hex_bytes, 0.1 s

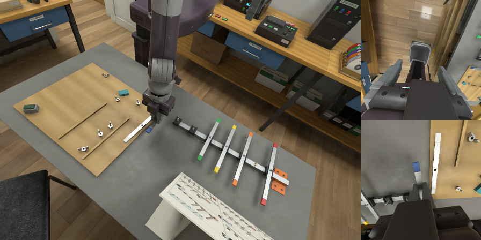R -3 519 360, -1 100 -1, -90 0 44, 13. L 347 271 756, 0 100 0, -55 0 -83, 94. Base. Camera 593, 13 81 57, 99 -16 0

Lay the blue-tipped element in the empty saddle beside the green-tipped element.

7C76D78047ED81282BFFF800800800800800800000800800800
